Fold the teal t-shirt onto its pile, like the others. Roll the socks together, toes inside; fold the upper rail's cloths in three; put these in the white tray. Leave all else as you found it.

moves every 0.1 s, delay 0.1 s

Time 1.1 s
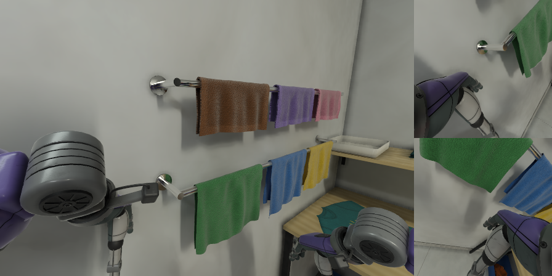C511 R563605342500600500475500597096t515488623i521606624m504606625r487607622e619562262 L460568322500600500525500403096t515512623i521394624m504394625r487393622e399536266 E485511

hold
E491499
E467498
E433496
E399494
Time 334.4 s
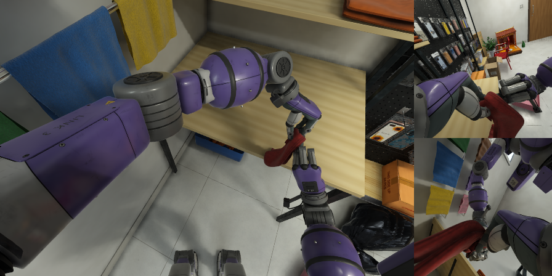C558 R565612315505481598446417487000t508556618i521529615m506547562r490543556e560603212 L566612322506596474400507504004t515468626i522448626m504450626r487452622e477556300 E500558

Lt502475491i498515494m501507497
Lt502475491i498515494
hold
hold
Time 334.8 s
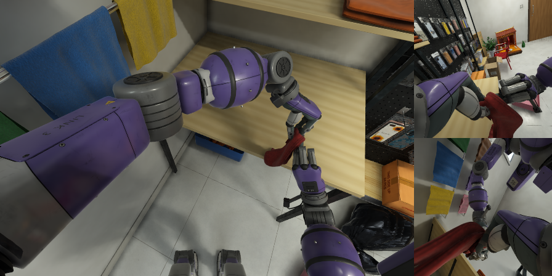C558 R565612315505482598446417487000t508556618i521529615m506547562r490543556e560603212 L566612322506596474400507504002t514467625i517449626m504451626r487453622e477556300 E500558

Li503515494
hold
hold
Lt502474490m501507496
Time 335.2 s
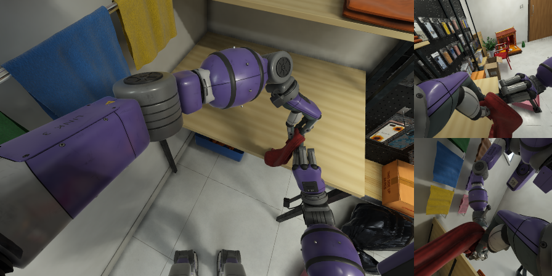C558 R565612315505481598446417487000t508556618i521529615m506547562r490543556e560603212 L566612322506596474400507504002t515467625i523449626m504451626r487453622e477556300 E500558

hold
Lm500508496
hold
hold
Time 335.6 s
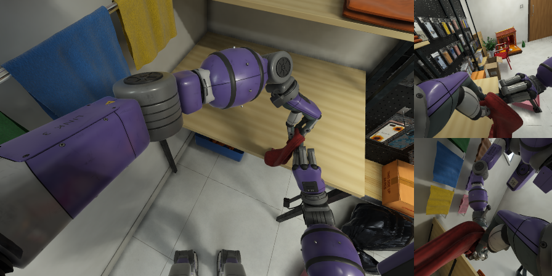C558 R565612315505481598446417487000t508556618i521529615m506547562r490543556e560603212 L566612322506596474400507504001t516466625i524449626m504451626r487453622e477556300 E500558

R500501498500500499500 Lt502475491
R500501495
R501501492500501497500
R501502489499501496500
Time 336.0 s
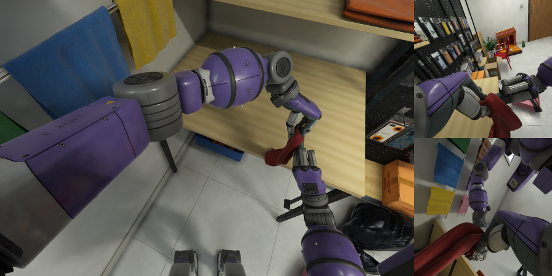C558 R565612314505481598445417487000t508556618i521529615m506547562r490543556e560602211 L566612322506596474400507504001t516466625i524449626m503452626r487453622e477556300 E500558

R501502487499501495500
R501502487499501495500
R502501485498500492500
R504501482497500488500
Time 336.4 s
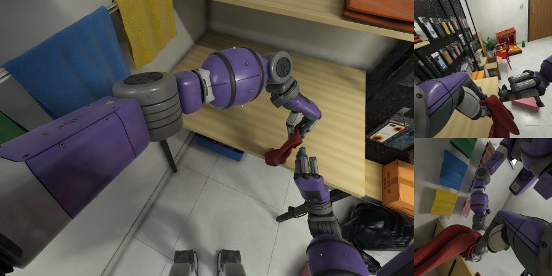C558 R565613309506483598439421490000t508556618i521529615m506547562r490543556e561601207 L566612322506596474400507504001t516466625i524449626m503452626r487453622e477556300 E500558

R505500480496501486500
R506500480496501485500t507487506i496522510m500497505r500498504
R506499480496501484500m500497508r500498506
R506499480496500484500t507488505i497520509m500497509r500498507
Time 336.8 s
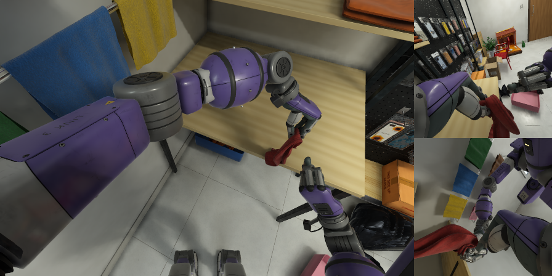C558 R568613301503487599424435494000t508552620i519536619m506545564r490542558e564596197 L566612322506596474400507504001t516466625i524449626m503452626r487453622e477556300 E500558

R505499483497500487500t507509496i501496498m500500499r500501499
R503499487498500490500t507501500i501503502m500500497r500500497
R502500493t506496502i501508504r500500497
R501500497499500498500t505492504i500513505m500500499r500500499
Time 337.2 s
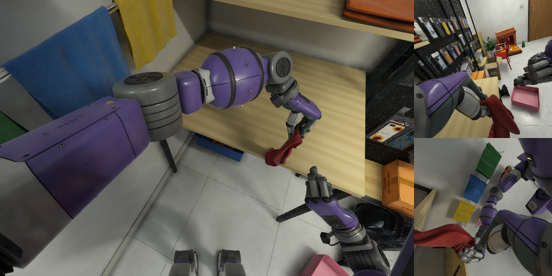C558 R569613294502491600414450497000t508550620i519539621m506544567r490542559e567591189 L566612322506596474400507504001t516466625i524449626m503452626r487453622e477556300 E500558

R500500500m500500502r500500503
Rm500500505r500499504
Rt504494502i500509503m500499506r500499505
Rr500499504
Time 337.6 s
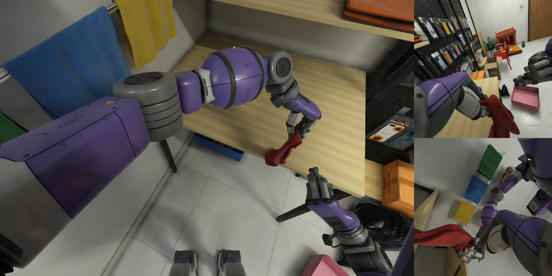C558 R569613294502492600413450497000t508547622i519543623m506544570r490541562e568590189 L566612322506596474400507504001t516466625i524449626m503452626r487453622e477556300 E500558

Rm500500503
Rr500500502
Ri501508503
hold
Rt503496501
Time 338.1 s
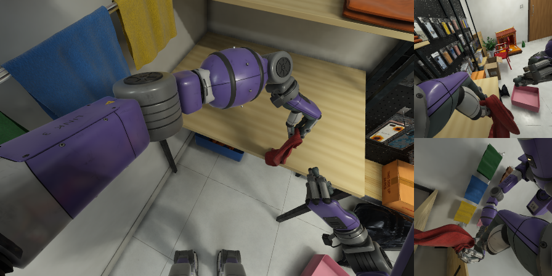C558 R569613294502492600413450497000t508546622i519545624m506544574r490540566e568590189 L566612322506596474400507504001t516466625i524449626m503452626r487453622e477556300 E500558

Rt503498500i501503501
Rt502503499i501497499m500500499r500500498
Rt501503499i500498499
Rt500492502i500510502m500500508
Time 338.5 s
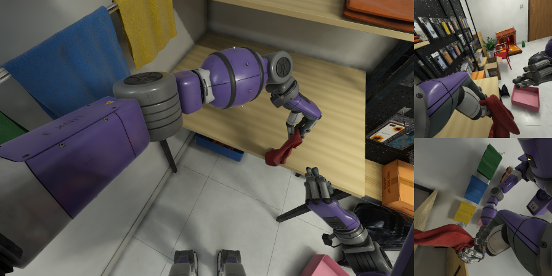C558 R569613294502492600413450497000t511543623i521550626m506544573r490540565e568590189 L566612322506596474400507504001t516466625i524449626m503452626r487453622e477556300 E500558

Rt498473504i501532504m499506529r500500501
Rt501457503i504549500m499540549
Rt503454498i504543496m501555541r500500502
Rt504468496m501548520
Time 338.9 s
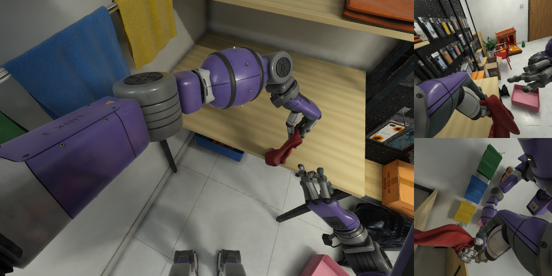C558 R569613294502492600413450497051t510511627i523590628m506564617r490540565e568590189 L566612322506596474400507504001t516466625i524449626m503452626r487453622e477556300 E500558

Rm500525502
Ri500503499m500513499
hold
R500499500t501500500 L500499500
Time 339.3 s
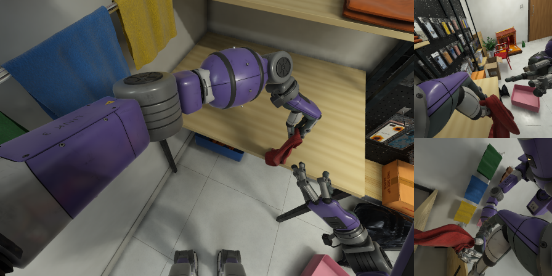C558 R569613294502492600413450497096t514488623i525605625m506604625r490540566e568590189 L566612322506596474400507504001t516466625i524449626m503452626r487453622e477556300 E500558

Rt501500500i499501500e499502499 L500498500e496500506
R500499501501500500500t501500500e500503498 Le492503512
Re500505497 Le489509516
Re500506496 L500497501e488511518
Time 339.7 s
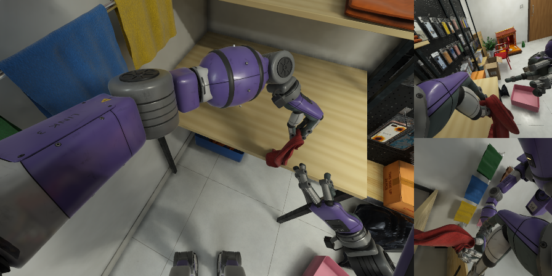C558 R569611292502492600413450497096t515488623i524605625m506606625r490540566e568588186 L565609319506596474400507504001t516466625i524449626m503452626r487453622e476554300 E500558

Re500507495 L500498501e489512518
Re500508494 Le490513517
R500499500500500500500e500508495 L500499500e492512515
Re500507495 Le494511512
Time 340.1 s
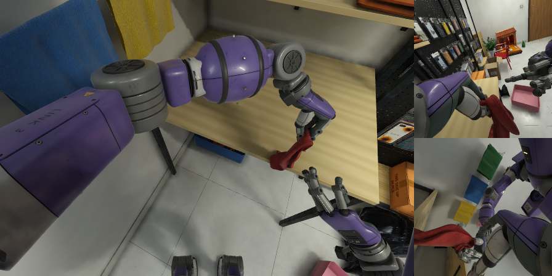C558 R569600285502492600413450497096t515488623i524605625m506606625r490540566e568582177 L565599312506596474400507504001t516466625i524449626m503452626r487453622e470551301 E500558

R500500499e500506496 L500499500e497509508
R500501499e500504498 L500501500e498507505
Le499504503
L500500500
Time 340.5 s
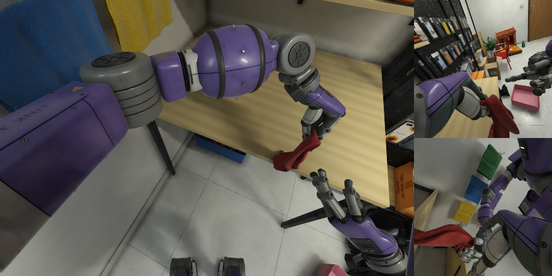C558 R569596282502492600413450497096t515488623i524605625m506606625r490540566e568579173 L565594310506596474400507504001t516466625i524449626m503452626r487453622e469548302 E500558

R500500500
hold
hold
hold
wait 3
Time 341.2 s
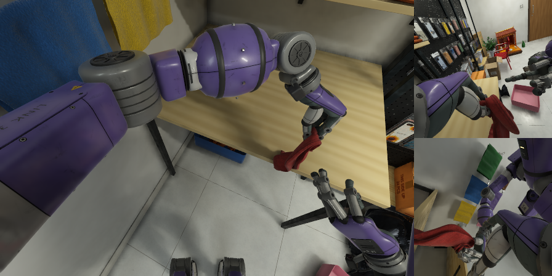C558 R569596282502492600413450497096t515488623i524605625m506606625r490540566e568579173 L565594310506596474400507504001t516466625i524449626m503452626r487453622e469548302 E500558

hold
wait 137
R500502500500501496500t500507502i500497501m500497501 L500498500
R500503501500501491500t500513502i500492501m500491501 L500495501
R500505501499501486500t500516501i500488500m500488500 L500492501
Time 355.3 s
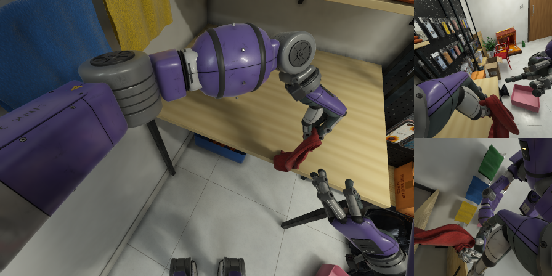C558 R569596282502491600412453498096t515491624i524603625m506604625r490540566e568579173 L565594310506596474400507504001t516466625i524449626m503452626r487453622e469548302 E500558

R500507502499501483500m500489500 L500490502500499501500
R500511501499501481500t500509499i500496498m500489499 L500489502
R500515501499502480500t500504500i500494499m500489500 L500489502e500489502
R500517501499502480500t500505500i500495500m500495500 L500490502e500488503
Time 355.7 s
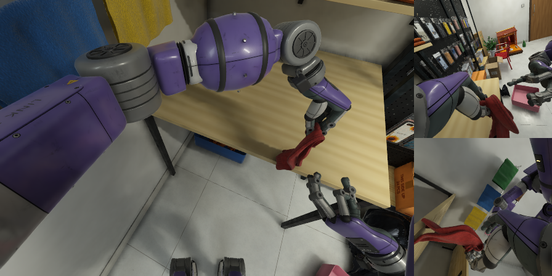C558 R569600283502492600403477500068t515507624i524591625m506589625r490540566e570577172 L565590311505596474400506503001t516466625i524449626m503452626r487453622e469546302 E500558

R500519502499502480500i500495500m500496500 L499490503e500488503
R500521502499501480500t500503500i500499500m500499500 L498490503e500490503
R500522502499501481500t501510499i500495500m500494499r500500498 L498489505
R500524501499501480500t500501500i500499500m500499500r500499500 L498492506499500500500
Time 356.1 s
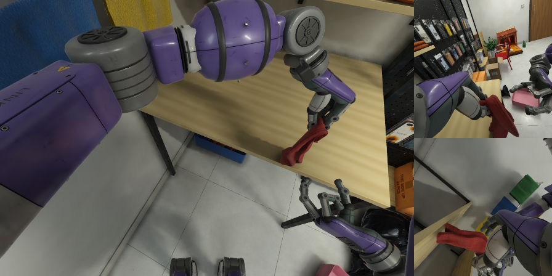C558 R569608283502492600400506502059t515511624i524586625m506584625r490540566e570577172 L565586312505596474400506503001t516466625i524449626m503452626r487453622e469541303 E500558

R500524501499501480500t500498500i500498500r500500501 L498493507
R500524501499501481500r500500501 L497493508498500500500
R500523502499502481500m500501500 L496494509
R500522502499502481500 L496496509
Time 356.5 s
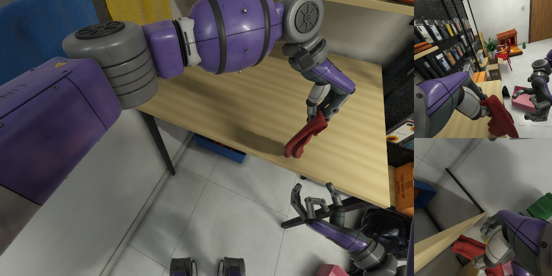C558 R569618284502493600406533504057t515511624i524583625m506583625r490540566e569578173 L564583315505596472400506503001t516466625i524449626m503452626r487453622e469540304 E500558

R499521501499501480500 L496496509499500500500e502495501
R500519501499501480500 L496497509498500500500e503492501
R500517502499502480500e500499499 L496497510e503492501
R500513502499502481500 L496497510499500500500
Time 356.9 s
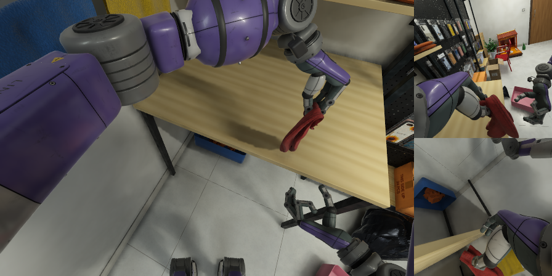C558 R569627285501493600420559506057t515511624i524583625m506583625r490540566e567580173 L562581319505595470400507503001t516466625i524449626m503452626r487453622e470538304 E500558

R500510501499501481500 L496497510
R500507501499501480500 L497498508499500500500
R499505501499501480500 L498499506
R500503500498502481500
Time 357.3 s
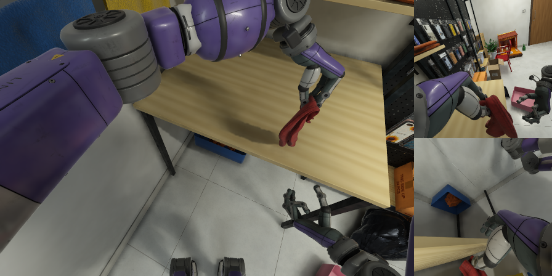C558 R569631285501493600440580506057t515511624i524583625m506583625r490540566e567578172 L561580322505595469400507503001t516466625i524449626m503452626r487453622e471537304 E500558

R500502500499501481500
R500500501499501481500
R500500500499501480500
R500499500499501480500
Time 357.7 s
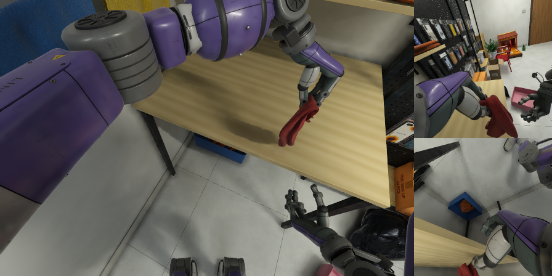C558 R569631286501494600468595506057t515511624i524583625m506583625r490540566e564578171 L561580323505595469400506503001t516466625i524449626m503452626r487453622e471537303 E500558

R500500500499501481500
R500500500500501484500
R500500500500501489500
R500500500500501494500 L500500500
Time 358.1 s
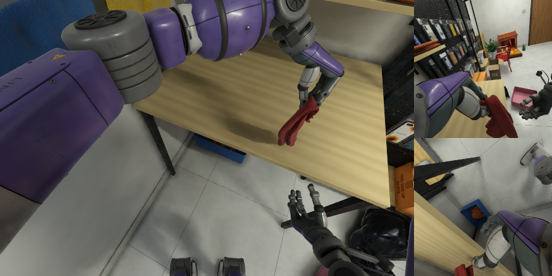C558 R569631286501495600489599506057t515511624i524583625m506583625r490540566e553580170 L561580323505595469400507503001t516466625i524449626m503452626r487453622e471537303 E500558

hold
hold
hold
hold
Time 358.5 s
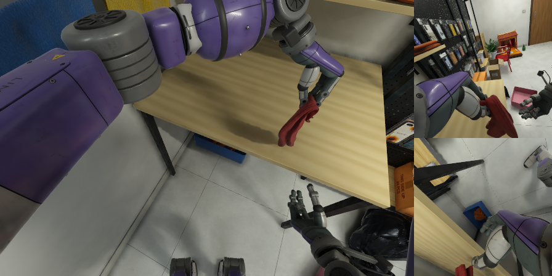C558 R569631286502495600492600506057t515511624i524583625m506583625r490540566e550580171 L561580323505595469400507503001t516466625i524449626m503452626r487453622e471537304 E500558

hold
hold
hold
hold
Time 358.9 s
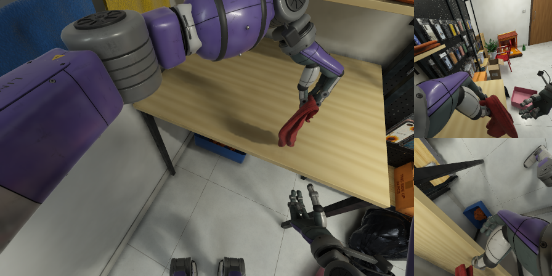C558 R569631286502495600492600506057t515511624i524583625m506583625r490540566e550580171 L561580323505595469400507503001t516466625i524449626m503452626r487453622e471537304 E500558

hold
hold
R500500500500499499500
R500501502501498496500
R499501504502498493500
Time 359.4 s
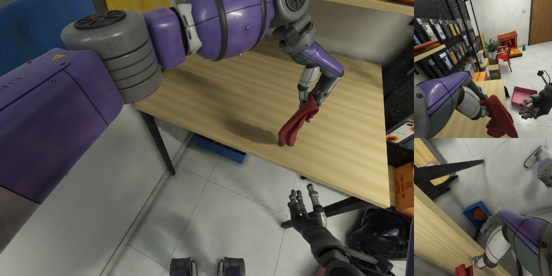C558 R569631286500494600494600506057t515511624i524583625m506583625r490540566e550580171 L561580323505595469400507503001t516466625i524449626m503452626r487453622e471537304 E500558

R498501506504497488500
R498502507505495484500
R498502507506494483500
R498502507506494483500
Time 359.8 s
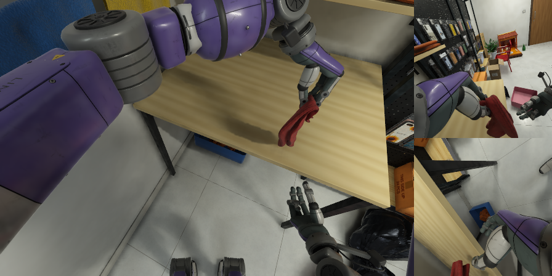C558 R568632288494489599511599512057t515511624i524583625m506583625r490540566e551582172 L561580323505595469400507503001t516466625i524449626m503452626r487453622e471537304 E500558

R497502506505495483500
R496502505505495482500
R496502505505495482500
R496502504504495482500
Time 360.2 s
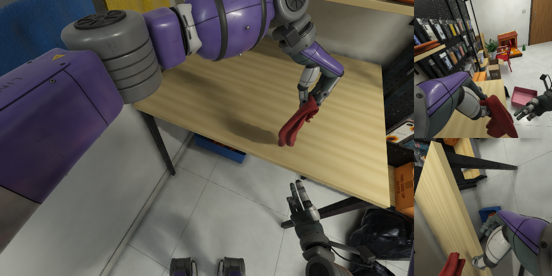C558 R566632291483484597534592521057t515511624i524583625m506583625r490540566e554583174 L561580323505595469400507503001t516466625i524449626m503452626r487453622e471537304 E500558

R496502504504496482500
R495502503504496482500
R495501503504496482500
R496502502504496482500
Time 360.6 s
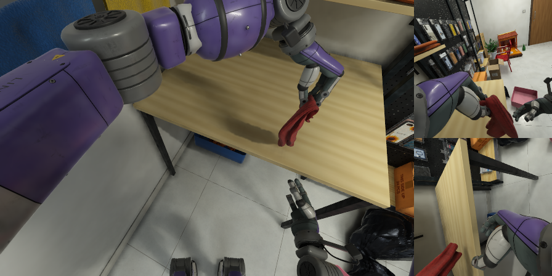C558 R564633292471485594558576530057t515511624i524583625m506583625r490540566e554585176 L561580323505595469400507503001t516466625i524449626m503452626r487453622e471537304 E500558

R496502501504497482500
R496501501504497482500
R495501500504497482500
R495502500503498482500
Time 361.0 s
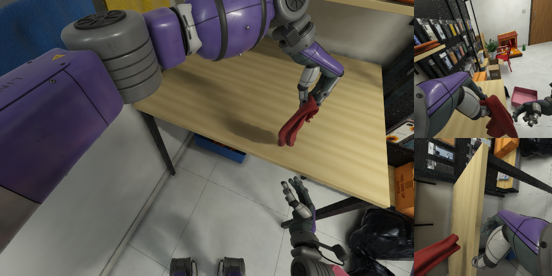C558 R562634293464487592572559536057t515511624i524583625m506583625r490540566e553587178 L561580323505595469400507503001t516466625i524449626m503452626r487453622e471537304 E500558

R495502500503498482500
R496502499503498481500e490504504
R496501498504498481500e490504504
R496502498504498482500
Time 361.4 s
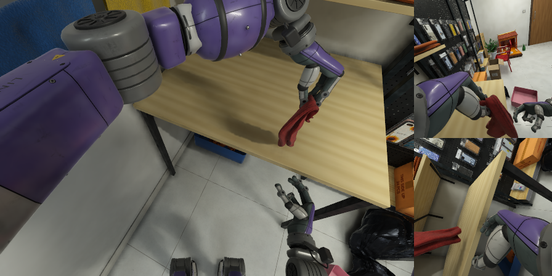C558 R560635292458494591584536541057t515511624i524583625m506583625r490540566e550588179 L561580323505595469400506503001t516466625i524449626m503452626r487453622e471537303 E500558

R496502498503499482500
R496501498503499481500
R496501497504499481500e499502503
R497501497504499483500e501502503
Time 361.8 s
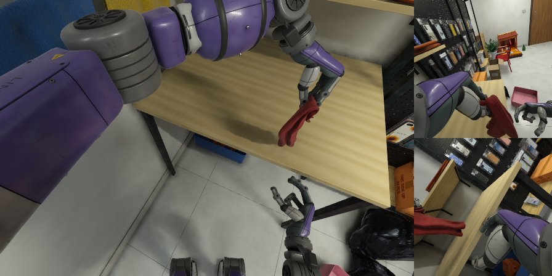C558 R558635291456501590589510544057t515511624i524583625m506583625r490540566e547589181 L561580323505595469400507503001t516466625i524449626m503452626r487453622e471537304 E500558

R498501498502500489500 L500500500
hold
R500500500
hold
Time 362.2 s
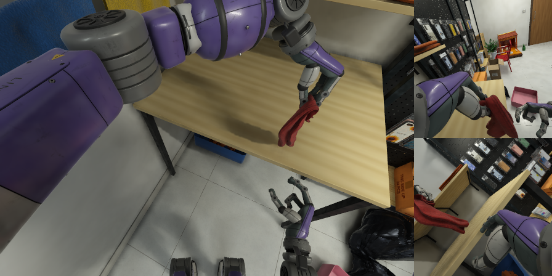C558 R557636290456505590590497544057t515511624i524583625m506583625r490540566e546590182 L560580323505595469400507503001t516466625i524449626m503452626r487453622e471537304 E500558

hold
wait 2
R499500498502500493500e503501501
R498501496503500485500
R497501495504500481500e502502503
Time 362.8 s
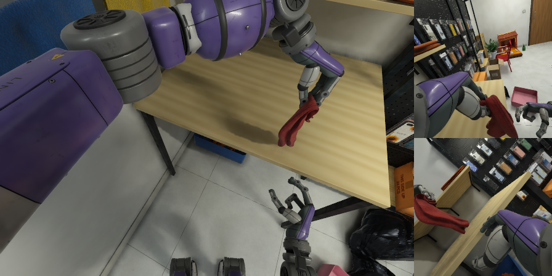C558 R557636290456506590589490544057t515511624i524583625m506583625r490540566e547590182 L560580323505595469400507503001t516466625i524449626m503452626r487453622e471537304 E500558

R497501495504500481500e503502503
R498501495504501481500e505502503
R498500495504501481500e506502502
R499500494504501481500e507501502
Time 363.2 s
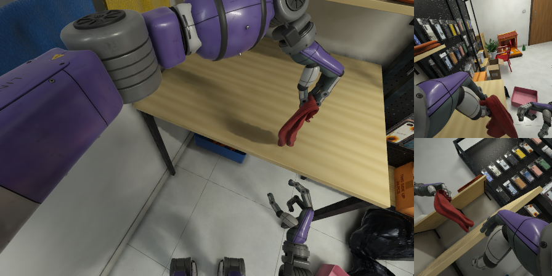C558 R556637288460513591583464542057t515511624i524583625m506583625r490540566e548591183 L560580323505595469400507503001t516466625i524449626m503452626r487453622e471537304 E500558

R499500493504502481500e508501502
R499499493504502482500e508501503
R500500493505502482500e509502503
R500499493505502483500e509502503
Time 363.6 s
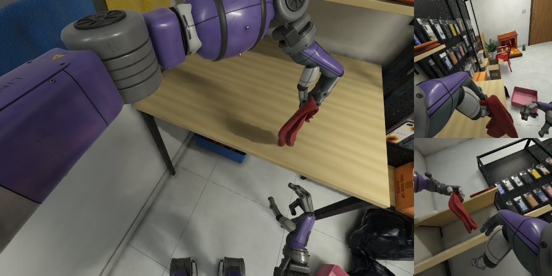C558 R556637285467517593571440537057t515511624i524583625m506583625r490540566e551592184 L560580323505595469400507503001t516466625i524449626m503452626r487453622e471537304 E500558

R501500492505503482500e509502503
R501499492505503482500e509501503
R501498492506503482500e510501503
R502498491506503482500e510501503
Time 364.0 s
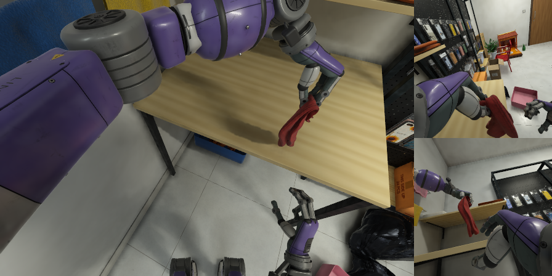C558 R557636282475518595554421529057t515511624i524583625m506583625r490540566e554592185 L560580323505595469400507503001t516466625i524449626m503452626r487453622e471537304 E500558

R503498490506504483500e510501503
R503497490506504483500e511500504
R503497490506504483500e511500504
R504497490507505483500e510501505
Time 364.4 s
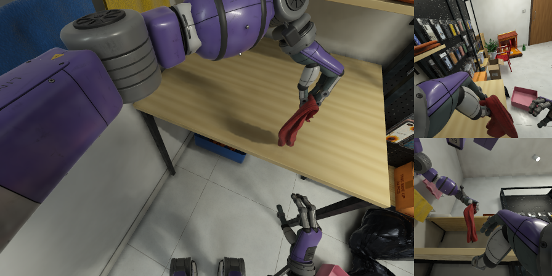C558 R558635278485515598533408519057t515511624i524583625m506583625r490540566e559593186 L560580323505595469400507503001t516466625i524449626m503452626r487453622e471537304 E500558

R504497489507505484500e510501504
R505495488508506483500e510500504
R505495487508506484500e506501503
R504496489507505487500e504501503
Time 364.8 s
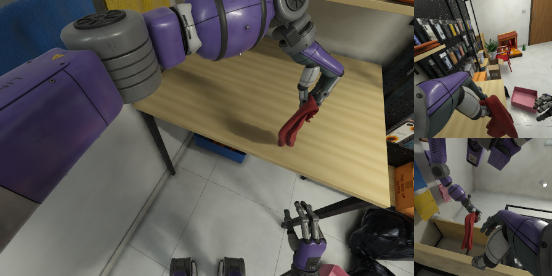C558 R561633272497505600508400505057t515511624i524583625m506583625r490540566e563593188 L560580323505595469400507503001t516466625i524449626m503452626r487453622e471537304 E500558

R502497491505503491500e503500502
R501497495e503500502
R500499498501500499500e501500501
hold
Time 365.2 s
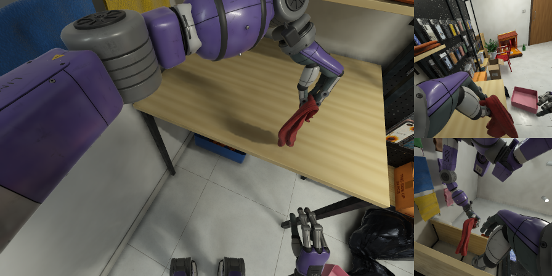C558 R562632270500500600500400500057t515511624i524583625m506583625r490540566e564593189 L560580323505595469400507503001t516466625i524449626m503452626r487453622e471537304 E500558

hold
L502502499
L504505499
L507510498500499501500
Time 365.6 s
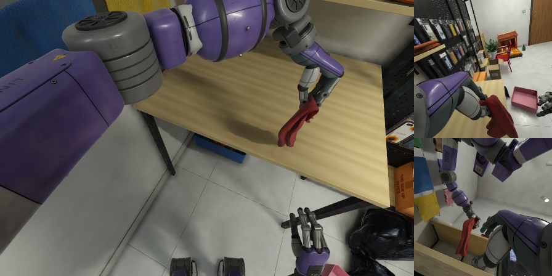C558 R562632270500500600500400500057t515511624i524583625m506583625r490540566e564593189 L561581323505595469400507503001t516466625i524449626m503452626r487453622e471537303 E500558

L507512498
L502513499
L497513501
L493512503
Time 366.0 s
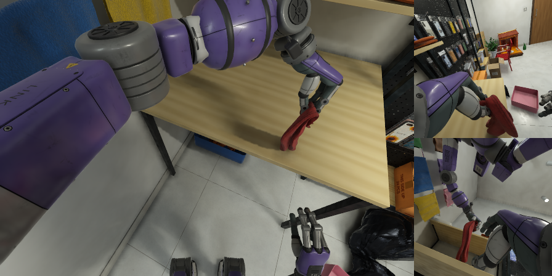C558 R562632270500500600500400500057t515511624i524583625m506583625r490540566e564593189 L562586322505595469400506502001t516466625i524449626m503452626r487453622e473539302 E500558

L491510503500501499500
L490510503
L490510503500501500500
L489511504501502501500
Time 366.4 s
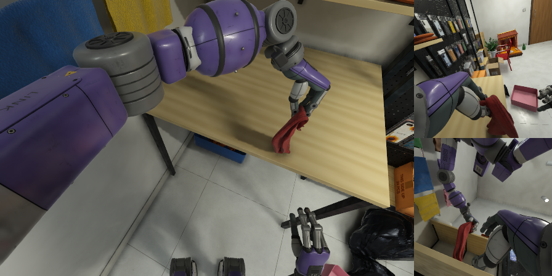C558 R562632270500500600500400500057t515511624i524583625m506583625r490540566e564593189 L558591324505595469400506503001t516466625i524449626m503452626r487453622e470543303 E500558

L488513504501502502500
L487514504501502502500
L487513503502503502500
L487512503502503502500
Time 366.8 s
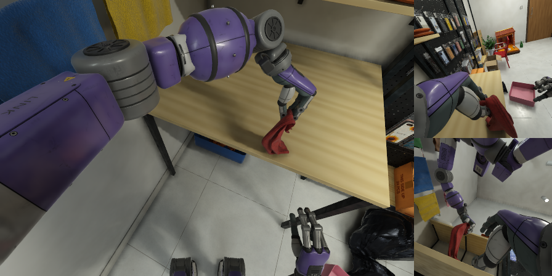C558 R562632270500500600500400500057t515511624i524583625m506583625r490540566e564593189 L553596325502596471400504506001t516466625i524449626m503452626r487453622e468546303 E500558

L487512503501503501500e493501501
L487513504501502501500
L487513505502502502500
L488513503502503502500
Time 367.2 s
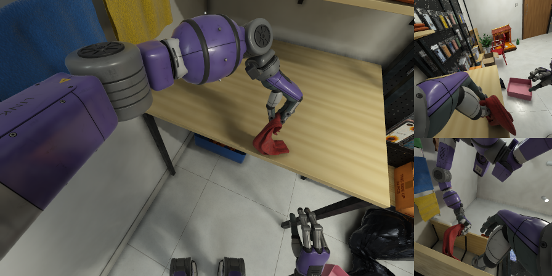C558 R562632270500500600500400500057t515511624i524583625m506583625r490540566e564593189 L548601327499596472400502509001t516466625i524449626m503452626r487453622e466546303 E500558

L487513503502503502500
L487513504502502501500
L487512504502502501500
L487512504501503502500
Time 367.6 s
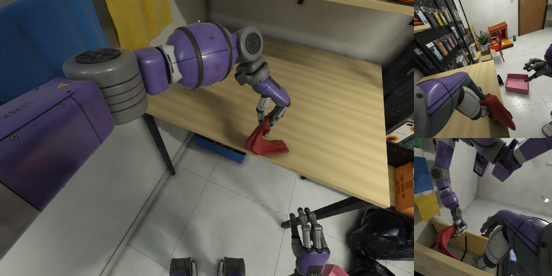C558 R562632270500500600500400500057t515511624i524583625m506583625r490540566e564593189 L543606328496597475401500513001t516466625i524449626m503452626r487453622e463548303 E500558

L487513503501503502500t502474491
L487514503502502502500
L487513504502502501500
L488512504502503501500
